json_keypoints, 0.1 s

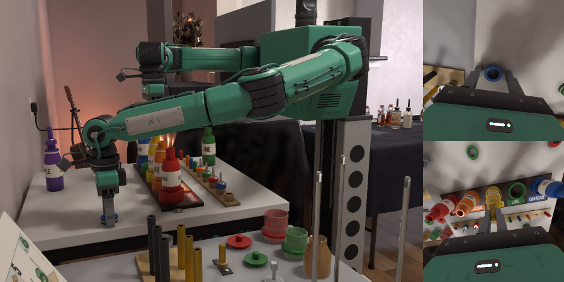R 602 32 193, 0 0 -100, 0 -100 0, 13. L 770 279 13, -1 0 -100, 0 -100 0, 58. Base. Camera 824 1175 368, -33 -92 -20, -94 34 -1
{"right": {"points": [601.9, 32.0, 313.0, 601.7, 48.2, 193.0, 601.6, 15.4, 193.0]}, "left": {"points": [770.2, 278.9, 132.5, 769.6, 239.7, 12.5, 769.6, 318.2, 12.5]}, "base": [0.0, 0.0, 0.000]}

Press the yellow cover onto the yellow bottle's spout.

{"right": {"points": [601.8, 32.3, 318.6, 601.3, 42.4, 198.6, 601.3, 22.4, 198.6]}, "left": {"points": [770.6, 279.3, 132.9, 770.1, 240.3, 12.8, 770.1, 318.7, 13.0]}, "base": [0.2, 0.0, 0.000]}
